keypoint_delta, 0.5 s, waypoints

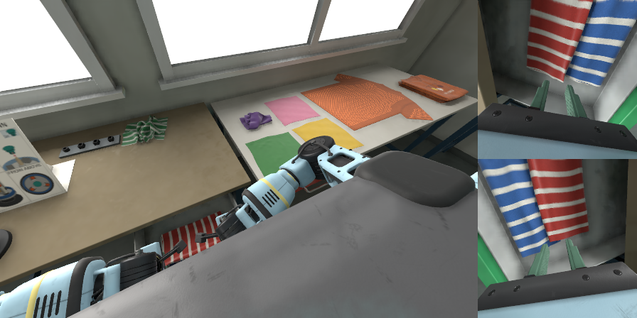R -50 623 165, -18 96 23, -38 -28 88, 33. L -254 622 77, -19 96 22, 38 28 -88, 32. Base. Head -25 50. Camera 1386, 0 77 64, 100 0 0

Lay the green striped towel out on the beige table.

R495459509503502493501502502 L495462506505502495500501503 B500500500 E500500
